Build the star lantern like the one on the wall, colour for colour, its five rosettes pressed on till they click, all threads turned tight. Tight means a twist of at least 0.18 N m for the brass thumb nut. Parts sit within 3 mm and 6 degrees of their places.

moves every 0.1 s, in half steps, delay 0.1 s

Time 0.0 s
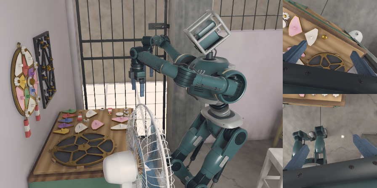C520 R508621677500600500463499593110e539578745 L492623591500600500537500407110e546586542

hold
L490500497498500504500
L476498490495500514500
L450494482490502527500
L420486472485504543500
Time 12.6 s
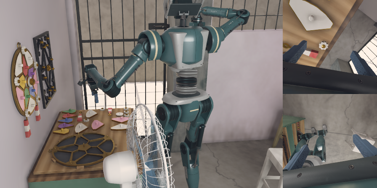C520 R600577743500600500590500544110e669535718 L418663674505599511463491592110e456621607

L480492438487464502500e501482467
L484492447490470503500e503484473
L488494457491476501500e502488479
L491494467493480500500e500490483
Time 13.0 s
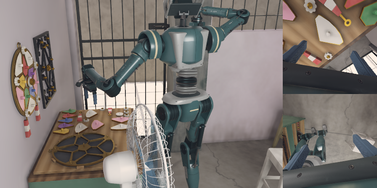C520 R600577743500600500590499544110e669534718 L414661661501600503440498580110e456617599

L494494478494486502500
L495496486497492502500
hold
hold
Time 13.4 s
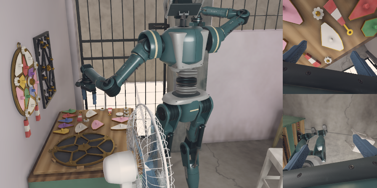C520 R600577743500600500590500544110e669535718 L412660657500600500433500574110e456615596

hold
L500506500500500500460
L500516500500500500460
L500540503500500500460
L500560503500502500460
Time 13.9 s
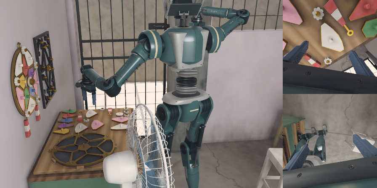C520 R600577743500600500590500544110e669535718 L412662657500600500433500574098e457616596

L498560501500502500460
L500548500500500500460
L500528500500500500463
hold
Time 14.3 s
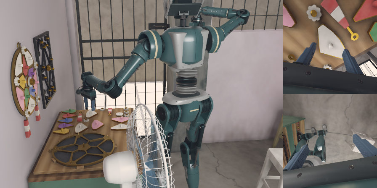C520 R599577743500600500590499544110e669535718 L412674657500600500433500574062e459619598

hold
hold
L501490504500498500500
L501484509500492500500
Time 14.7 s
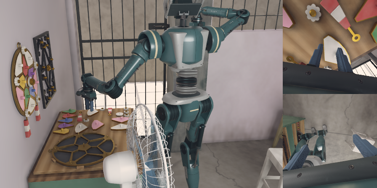C520 R600577743500600500590500544110e669535718 L412675657500600500433500575034e459619598

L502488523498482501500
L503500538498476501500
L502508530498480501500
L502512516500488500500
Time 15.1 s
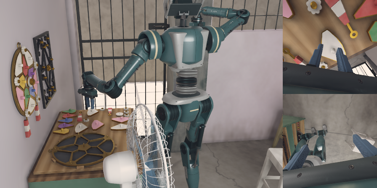C520 R600577743500600500590500544110e669535718 L413673662499600499425500566034e458620602

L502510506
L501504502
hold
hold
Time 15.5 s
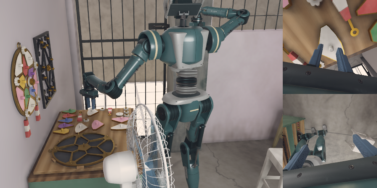C520 R600577743500600500590499544110e669535718 L413675664499600499422500562034e458622604

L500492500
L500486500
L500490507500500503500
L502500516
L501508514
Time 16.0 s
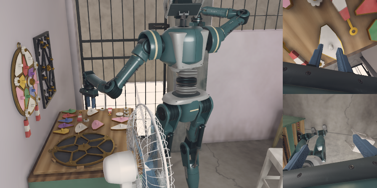C520 R600577743500600500590499544110e669535718 L413673664499600499422500562034e458621604

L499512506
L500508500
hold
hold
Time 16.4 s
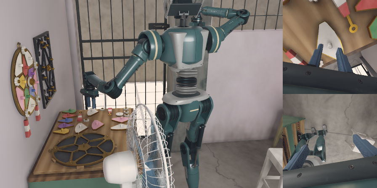C520 R599577743500600500590499544110e669535718 L413675666498600499422500562034e458622605

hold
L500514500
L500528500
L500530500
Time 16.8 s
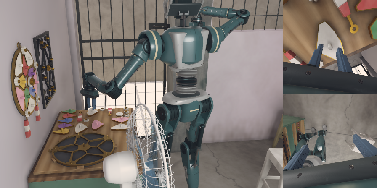C520 R600577743500600500590500544110e669535718 L413676666498600499422499562034e458622605

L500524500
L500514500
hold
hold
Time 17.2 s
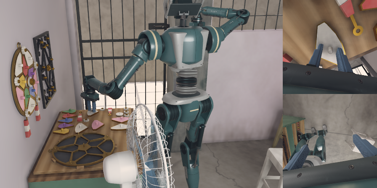C520 R600577743500600500590500544110e669535718 L413681666498600499422500562034e459623606

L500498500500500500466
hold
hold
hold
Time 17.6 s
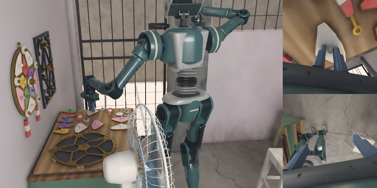C520 R600577743500600500590500544110e669535718 L413681666498600499422500562014e459623606

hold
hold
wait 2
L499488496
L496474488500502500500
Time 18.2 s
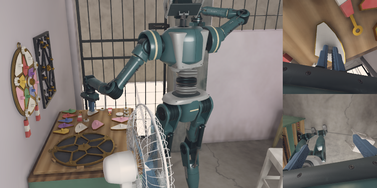C520 R600577743500600500590500544110e669535718 L413681666498600499422499562011e459623606

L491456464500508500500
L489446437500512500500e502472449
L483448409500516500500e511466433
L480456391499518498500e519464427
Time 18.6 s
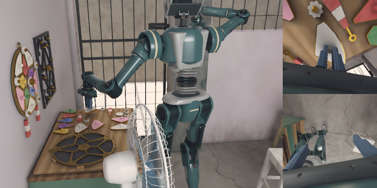C520 R599577743500600500590499544110e669534718 L411671656498600499426499567011e458619599

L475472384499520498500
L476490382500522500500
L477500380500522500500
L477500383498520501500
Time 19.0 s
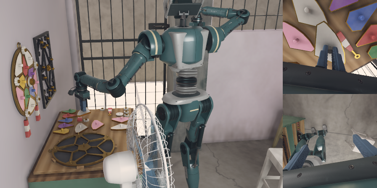C520 R599577743500600500590500544110e669534718 L406666631499600500438499578011e464612584

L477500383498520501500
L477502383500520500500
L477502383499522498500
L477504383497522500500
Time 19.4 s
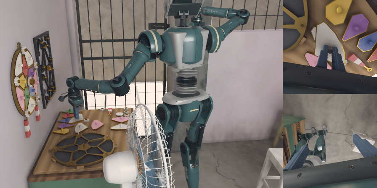C520 R600577743500600500590500544110e669534718 L401666605499600500450499587011e470607575

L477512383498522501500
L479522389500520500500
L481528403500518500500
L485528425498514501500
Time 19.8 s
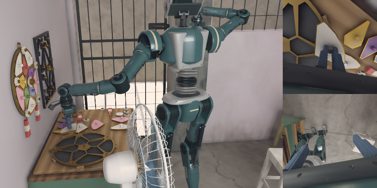C520 R600577743500600500590500544110e669534718 L397669583500600500463500593011e471602572

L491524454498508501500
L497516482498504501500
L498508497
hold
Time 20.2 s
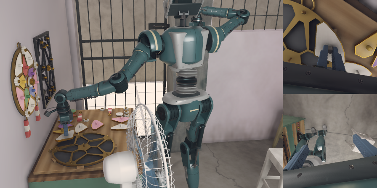C520 R599577743500600500590500544110e669534718 L395674572499600499469501595011e469602573

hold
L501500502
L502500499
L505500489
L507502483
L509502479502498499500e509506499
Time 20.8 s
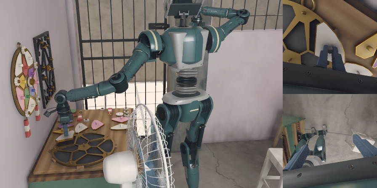C520 R599577743500600500590499544110e669534718 L395674571499600499469501595011e469602572

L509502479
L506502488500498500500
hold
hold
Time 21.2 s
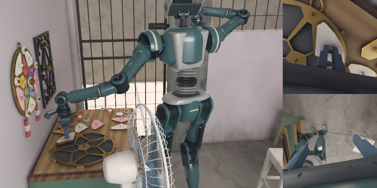C520 R599577743500600500590499544110e669535718 L397675567500600500468500595011e470603572

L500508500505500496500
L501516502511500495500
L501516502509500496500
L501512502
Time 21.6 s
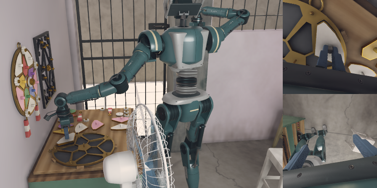C520 R600577743500600500590499544110e669535718 L397676567502600503468497595011e469603573

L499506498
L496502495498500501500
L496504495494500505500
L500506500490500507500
